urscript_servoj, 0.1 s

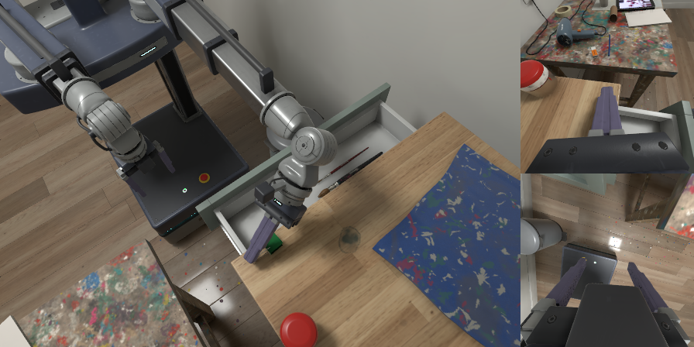R joints -11 2 26 0 -90 0, 471 -91 815, 0 0 -100, 18 -98 0, 80. L joints 0 137 163 50 -79 99, 793 -9 901, 18 -75 -64, -97 -24 0, 0. Torso joints 563. Camera 979 -45 1536, -44 21 -87, 57 82 -10
servoj([-0.1833, 0.002, 0.026, 0.0041, -1.5682, 0.0062]) # right
rq_move(0) # right
servoj([-0.0012, 0.137, 0.163, 0.8644, -1.3864, 1.7242]) # left
rq_move(255) # left
set_torso([0.563])

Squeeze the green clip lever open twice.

servoj([0.0246, 0.135, 0.161, 0.9650, -1.3938, 1.6926]) # left
rq_move(253) # left
